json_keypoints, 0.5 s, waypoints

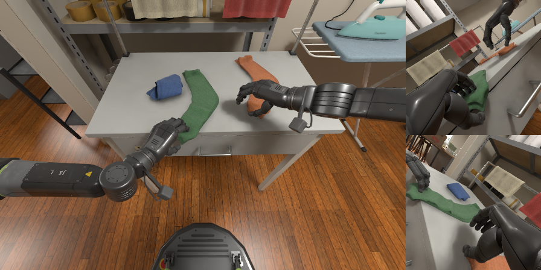R 527 -143 874, 30 34 -89, 58 67 45, 40, tips 15 19 125, 21 74 125, 4 75 125, -13 75 122, -27 77 109. L 442 69 816, 56 -32 -77, -66 38 -64, 50, tips 15 -15 124, 21 -79 125, 4 -79 125, -13 -80 122, -27 -82 110. Base. Head 0 46. Camera 154 -1 1251, 57 0 -82, 0 -100 0
{"right": {"points": [491.4, -183.5, 981.2, 509.7, -163.0, 860.5, 545.0, -122.3, 887.9], "thumb": [14.8, 19.0, 124.5], "index": [21.2, 74.4, 125.4], "middle": [3.9, 74.6, 125.0], "ring": [-12.6, 74.7, 121.7], "little": [-27.4, 76.9, 109.5]}, "left": {"points": [375.1, 107.5, 908.4, 418.9, 82.8, 794.0, 465.2, 56.1, 838.8], "thumb": [15.3, -14.5, 124.1], "index": [21.2, -79.1, 125.3], "middle": [4.2, -79.4, 125.0], "ring": [-12.6, -80.2, 122.0], "little": [-27.3, -82.1, 109.6]}, "base": [0.0, 0.0, 0.000], "head": [-0.001, 0.797]}

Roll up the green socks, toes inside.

{"right": {"points": [491.5, -183.2, 981.4, 509.8, -162.7, 860.7, 545.0, -122.0, 888.1], "thumb": [14.6, 19.5, 124.0], "index": [21.1, 74.7, 125.0], "middle": [3.9, 74.7, 125.1], "ring": [-12.2, 75.2, 121.4], "little": [-27.0, 77.2, 109.4]}, "left": {"points": [377.7, 105.5, 898.0, 430.8, 75.8, 788.9, 473.1, 51.2, 838.3], "thumb": [15.4, -15.0, 124.4], "ring": [-12.6, -79.5, 122.0], "little": [-27.1, -81.3, 109.5]}}
